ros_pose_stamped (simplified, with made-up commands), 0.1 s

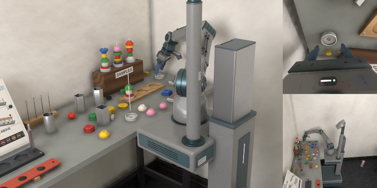R 631 -412 51, 39 14 -91, -32 95 1, 74. Base. Camera -842 1127 789, 67 -63 -39, -70 -71 -5
pose: {position: {x: 0.6312, y: -0.4124, z: 0.0510}, orientation: {x: -0.156, y: 0.965, z: 0.037, w: 0.207}}
gripper: {position: 0.0739}
base: {forward: 0.0000, left: 0.0000, turn_left: 0.000}

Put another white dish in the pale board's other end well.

pose: {position: {x: 0.6314, y: -0.4145, z: 0.0324}, orientation: {x: -0.156, y: 0.965, z: 0.037, w: 0.208}}
